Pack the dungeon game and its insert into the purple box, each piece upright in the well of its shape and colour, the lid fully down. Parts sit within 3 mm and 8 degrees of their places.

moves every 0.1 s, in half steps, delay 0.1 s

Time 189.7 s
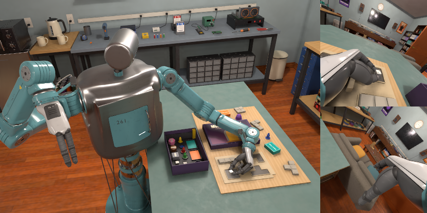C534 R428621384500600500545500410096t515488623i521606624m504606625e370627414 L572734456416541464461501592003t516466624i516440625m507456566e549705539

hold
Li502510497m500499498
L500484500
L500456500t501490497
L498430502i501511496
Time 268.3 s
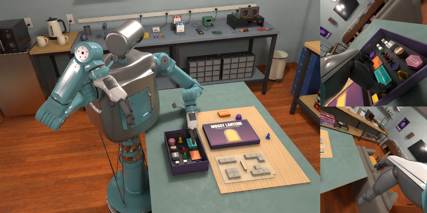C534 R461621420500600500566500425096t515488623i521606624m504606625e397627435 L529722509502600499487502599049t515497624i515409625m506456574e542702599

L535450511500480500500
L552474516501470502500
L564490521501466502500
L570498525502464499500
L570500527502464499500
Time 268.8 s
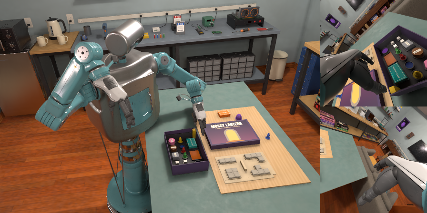C534 R461621420500600500566500425096t515488623i521606624m504606625e397627435 L540713513501600499466501594054t515500624i515407626m506456574e546698599

L569502530500462500500
L566500533500462500500
L563500536500464500500
L560500541500464500500e494494525
L557500544500462500500
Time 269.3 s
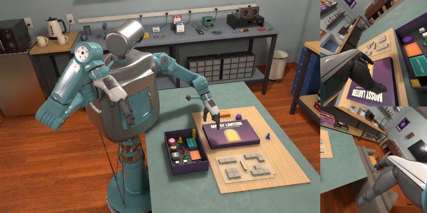C534 R461621420500600500566500425096t515488623i521606624m504606625e397627435 L558713522501600499437501577054t515500624i515407626m506456574e546695607

L554500547502462499500
L551500550502464499500
L548500554502464499500
L545500559500462500500
L541500560500462500500
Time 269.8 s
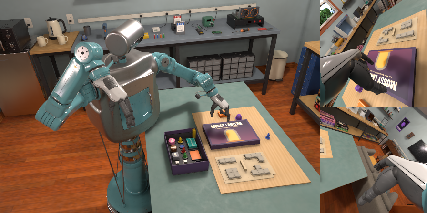C534 R461621420500600500566500425096t515488623i521606624m504606625e397627435 L571713535500600500415500552054t515500624i515407626m506456574e545693614

L536500562502464499500
L532500563502464499500
L527500567500462500500
L523500568500462500500
L520500571502464499500
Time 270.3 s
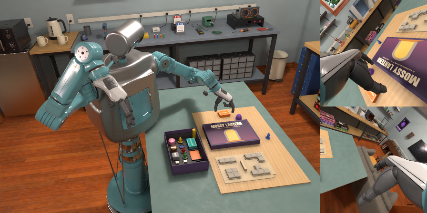C534 R461621420500600500566500425096t515488623i521606624m504606625e397627435 L580713552500600499402500520054t515500624i515407626m506456574e541691623

L518502572502464499500
L517504568500464500500
L515506563500464500500
L510516549502472499500
L506532532502484499500
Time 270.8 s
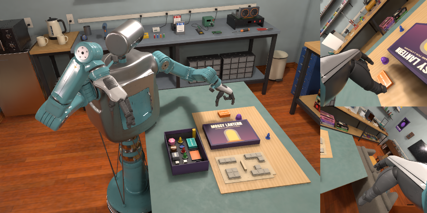C534 R461621420500600500566500425096t515488623i521606624m504606625e397627435 L584714569500600499401500488054t515500624i515407626m506456574e534692630

L503534516
L502520506
hold
hold
hold
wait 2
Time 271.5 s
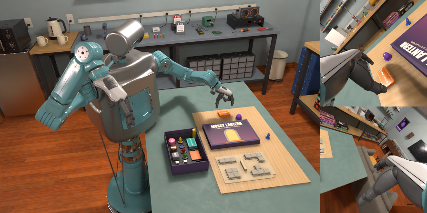C534 R461621420500600500566500425096t515488623i521606624m504606625e397627435 L585719573500600500401500484054t515500624i515407626m506456574e530694631

L499498498
hold
L501500497
hold
L500500500
hold
L500512500
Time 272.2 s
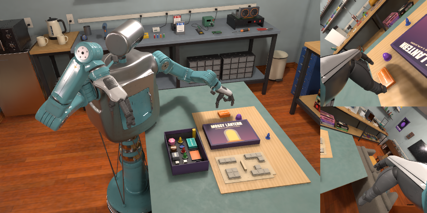C534 R461621420500600500566500425096t515488623i521606624m504606625e397627435 L585719572500600500401500484054t515500624i515407626m506456574e531694631

L501532502
L501546502e484506508
L501548502
L500544500t500495500i500505500
L500538500t500489500i500511500
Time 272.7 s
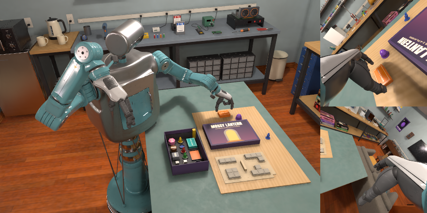C534 R461621420500600500566500425096t515488623i521606624m504606625e397627435 L585727572500600500401500484054t515500624i515407626m506456574e528696632

L500526500t500494500i500505500
Lt500499500i500500499
Lt500496500i501505500
L500500500t500486499i501515499m500500497
Lt501477498i502524498
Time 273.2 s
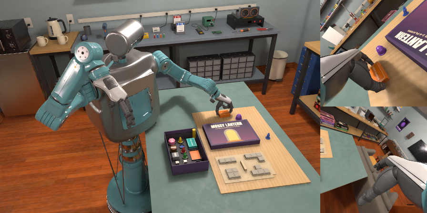C534 R461621420500600500566500425096t515488623i521606624m504606625e397627435 L585732572500600500401500484043t515493624i515414625m506456574e525697632

Lt501476497i501523497m500500497
L500500500i502523497m500500497
L500496500t501479498i501520498m500500497
L500470500t501482498i501518498m500500497
L500440500t501484499i501516499m500500497
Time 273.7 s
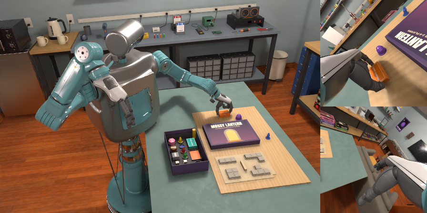C534 R461621420500600500566500425096t515488623i521606624m504606625e397627435 L585732573500600500401500484040t515491624i515416625m506456569e525697632

L500420494m500500497
L499418485500502500500t501485499i502514499m500500497e544474487
L499436465499514503500m500500497
L497464442499526503500i501515499m500499498
L495484423499534503500m500499498
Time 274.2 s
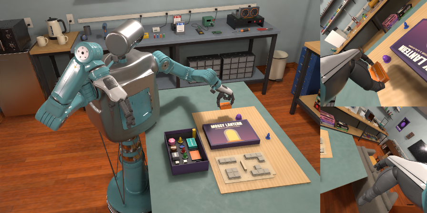C534 R461621420500600500566500425096t515488623i521606624m504606625e397627435 L585716570500600499401500486041t515492624i515416625m506456565e534692630

L494494413498536501500
L493500410496538501500
L491500410496538501500
L485500412497538503500
L477500413497540503500
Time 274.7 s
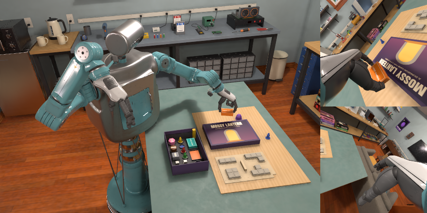C534 R461621420500600500566500425096t515488623i521606624m504606625e397627435 L583713547498600499402498520041t515492624i515416625m506455562e544691619

L469500415497540503500
L466500418496538501500
L461500422497538503500
L456500426497538503500
L449500429497538503500
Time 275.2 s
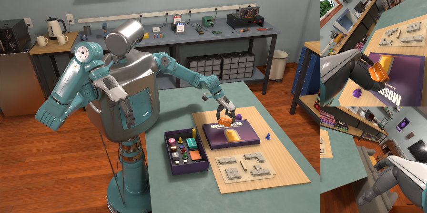C534 R461621420500600500566500425096t515488623i521606624m504606625e397627435 L575713525495600498415497553041t515492624i515416625m506455562e548694605

L443500431499538503500
L442500433499538503500
L439500438499538503500
L435500444499538503500
L432498447499536504500
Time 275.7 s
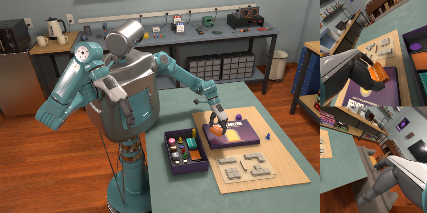C534 R461621420500600500566500425096t515488623i521606624m504606625e397627435 L560713507492600500438495579041t515492624i515416625m506455562e548697592

L430498450499536504500
L429500452499538504500
L426500455499538503500
L427500457499536503500
L435500463499532504500
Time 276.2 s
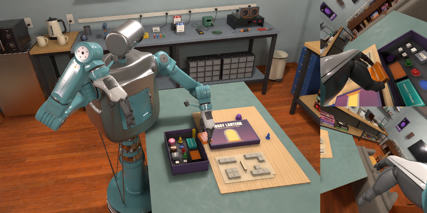C534 R461621420500600500566500425096t515488623i521606624m504606625e397627435 L542713494490599503468494595041t515492624i515416625m506455562e546698579

L451500472501524504500
L473500484501514502500
hold
hold
L501500502
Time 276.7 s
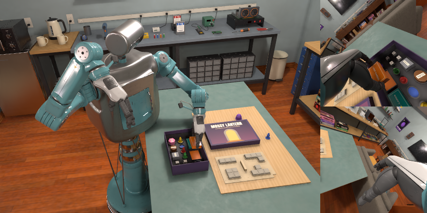C534 R461621420500600500566500425096t515488623i521606624m504606625e397627435 L531713488489599505486493599041t515492624i515416625m506455562e545699572

hold
L501512502
L501536502498500501500
L501554502
L501558502
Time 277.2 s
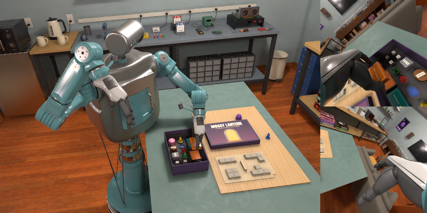C534 R461621420500600500566500425096t515488623i521606624m504606625e397627435 L531716488489599504486494599041t515492624i515416625m506455562e544700574

L500554500
L500550500
L500538500
L500522500
L502510499499500498500
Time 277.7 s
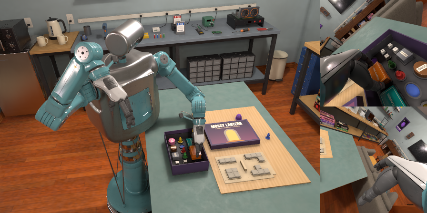C534 R461621420500600500566500425096t515488623i521606624m504606625e397627435 L531729489488599504486494599041t515492624i515416625m506455562e540704578

L505504496
L503504497497500497500
L500508500495500491500
L495510504493500485500
L493510504492500484500
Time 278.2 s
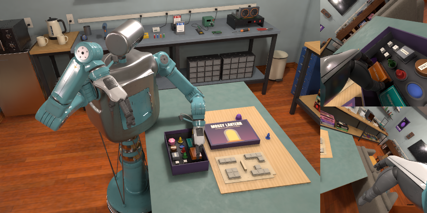C534 R461621420500600500566500425096t515488623i521606624m504606625e397627435 L532732488492600502486497599041t515492624i515416625m506455562e540705580

L495506504494500487500
hold
hold
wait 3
L500502500
hold
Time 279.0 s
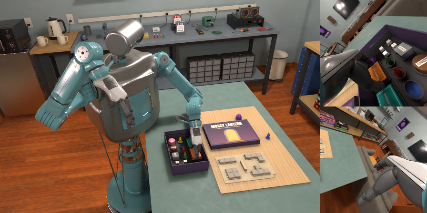C534 R461621420500600500566500425096t515488623i521606624m504606625e397627435 L531733489500600498486502599041t515492624i515416625m506455562e539706582

hold
Lt500492500i500507500
Lt500501500i500501500
Li500499500
Lt500502500i500499500
Lt500502500i500498500
Lt500503500i500498500
Lt500504500i500497500
Lt500505500
Lt500505500
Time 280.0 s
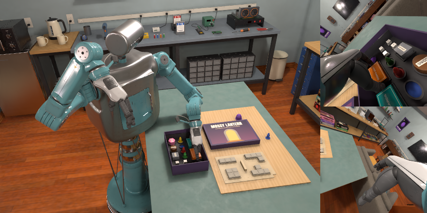C534 R461621420500600500566500425096t515488623i521606624m504606625e397627435 L531733488500600498486502599046t515494624i515412625m506455562e538706582

Lt500505500
L499500503t500505499
hold
L500498500
L499494498t501504500
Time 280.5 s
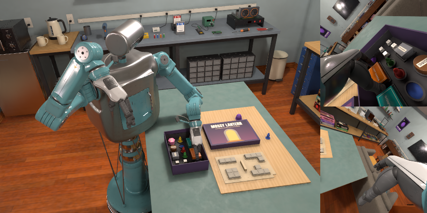C534 R461621420500600500566500425096t515488623i521606624m504606625e397627435 L531733489500600498486502599050t515497624i515411625m506455562e538706582

L499478496
L499452498
L504428501t500499500
L510416505t499496500i500499500m500501505
L527428516501494497500t499494500i500505500m500501512
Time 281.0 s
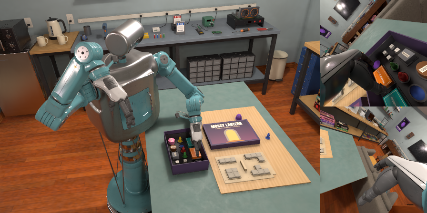C534 R461621420500600500566500425096t515488623i521606624m504606625e397627435 L531724488500600498486502599053t516501624i515411625m506455562e541704579

L553452533504482492500t499490500i500511500m500501511
L576478544505472490500t500487500i501511500
L589492550505468490500t500489500i500505500
L592498554507470489500t500496500i500503500
L591500556506470487500t500498500
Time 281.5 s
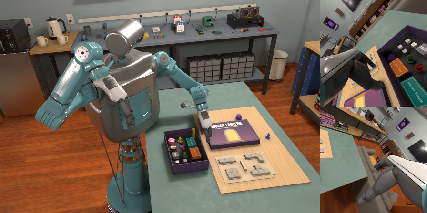C534 R461621420500600500566500425096t515488623i521606624m504606625e397627435 L546713497506600501469501595032t515486624i515421625m506457574e547698583

L590502561506468487500t500497500i500506500m500500499
L589502563506468487500t500499500i500501500m500500499
L586500566506470487500i500499500m500500501
L580500570507470489500m500500501
L576500576509468490500
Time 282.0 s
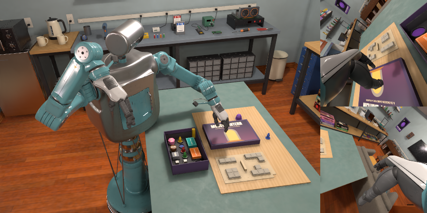C534 R461621420500600500566500425096t515488623i521606624m504606625e397627435 L570713514515598510444500583029t515484624i515424625m506457574e550693596

L571500580509468490500
L566500583510470492500
L565502586510470492500
L563502586512470492500e504466549
L559500588512470492500
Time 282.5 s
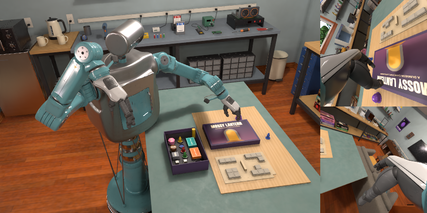C534 R461621420500600500566500425096t515488623i521606624m504606625e397627435 L589713535518596523423499564029t515484624i515423625m506457575e551687610

L555502589510470492500
L555506587510470492500
L544518569508476493500
L527532544505486496500
L513534521
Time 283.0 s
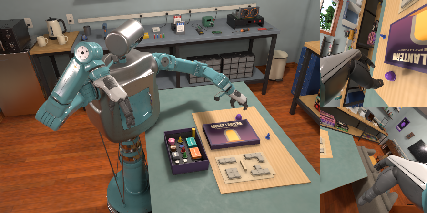C534 R461621420500600500566500425096t515488623i521606624m504606625e397627435 L603715558517592535410500543029t515484624i515423625m506457575e551679620

L504518507502500499500
hold
L499500498
hold
hold
hold
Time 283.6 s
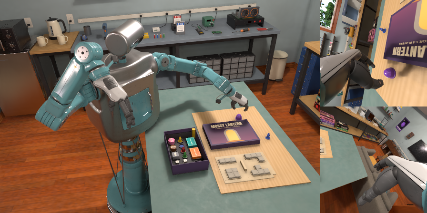C534 R461621420500600500566500425096t515488623i521606624m504606625e397627435 L604719561516591537409500541029t515484624i515423625m506457575e550680622

L499520498
L501540497
L502548499500498500500
L503542501t500497500i500503500
L500540500t500491500i500509500
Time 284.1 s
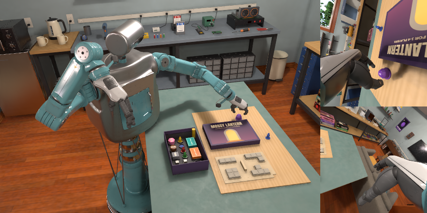C534 R461621420500600500566500425096t515488623i521606624m504606625e397627435 L605727560516591537408500540029t515484624i515423625m506457575e548683621

L500536500t500498500i500502500
L498522501t501493499i501507499m500500498
L500508500t500497500i500505500m500500499
Lt500496500
Lt500501500i499500500m500500501
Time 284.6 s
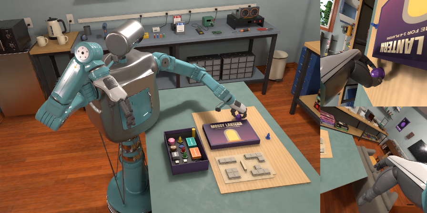C534 R461621420500600500566500425096t515488623i521606624m504606625e397627435 L605732560516591537408500540017t515476624i515432625m506457573e547686620

Lt501495499i501505499m500499500
Lt501489498i502511497m500500497
Lt501486497i502514496
L500484500m500500497
L500458500t501485496i501515496m500500497
L499432498m500500497
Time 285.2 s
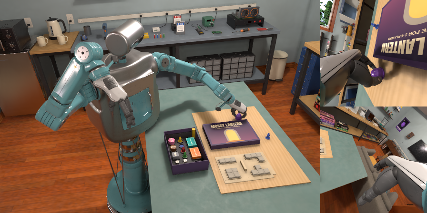C534 R461621420500600500566500425096t515488623i521606624m504606625e397627435 L605730560516591537408500540015t515475624i516434625m506456570e547685620

L496418495m500500497
L490426482500508500500m500500497
L482448464498520501500
L474472448497528499500m500500497
L469490434496534499500
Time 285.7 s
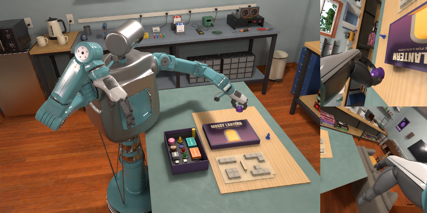C534 R461621420500600500566500425096t515488623i521606624m504606625e397627435 L602714555520592535412500548014t515474624i515434625m507456566e551680620

L465498427496536499500
L463500426496538501500t501486497m500499499
L461500427496538499500
L461500429496536499500
L458500432494536502500t500487497i502513497
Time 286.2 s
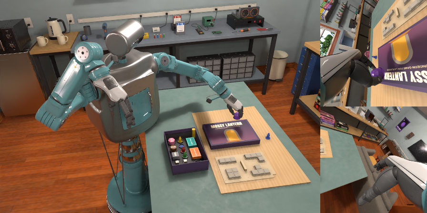C534 R461621420500600500566500425096t515488623i521606624m504606625e397627435 L593713536530592523433503574015t515475624i515434625m507455563e551684614

L456500432494538502500i502512497
L453500436496538501500t500488497i502511497
L451500436496536501500t501489497
L448500439494536502500t501490498i501510498
L446500440495536504500
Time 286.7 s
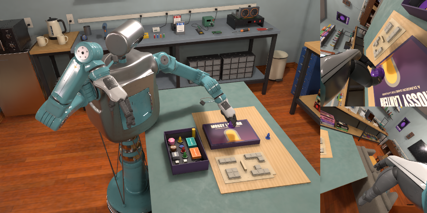C534 R461621420500600500566500425096t515488623i521606624m504606625e397627435 L581713518535593509461506592015t515475624i515434625m507455563e552688606

L444500441497538503500
L442500441496538501500t501491498i502509497
L441500444494536502500t501492499i502508498
L440500446495536504500t501493499i501507498
L442500446497538503500t501491498i501509498
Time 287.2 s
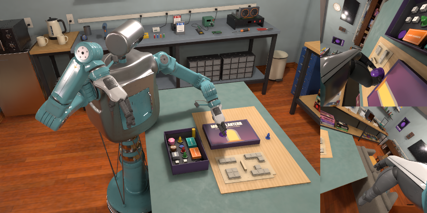C534 R461621420500600500566500425096t515488623i521606624m504606625e397627435 L566713502533594494493509599016t515475624i516433625m507455563e551691598

L442500446497538503500t501490497i501510497
L444500447497536505500t501488497i501511497
L442500448497536505500
L443500450497536505500t501485497i502514497
L441500450497538505500i502514496
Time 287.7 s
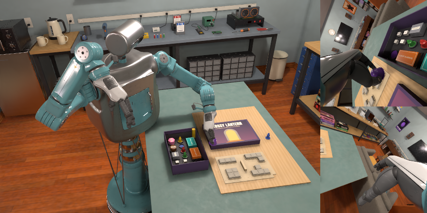C534 R461621420500600500566500425096t515488623i521606624m504606625e397627435 L550713487526595482526511596015t515475624i515434625m507455563e551693587

L443498450497538503500
L443500450499536503500t501488497i502513497
L447500455499532503500t501490498i502510498
L456500462499528504500t501491498i502509498
L471498476499518503500t501493498i501508498
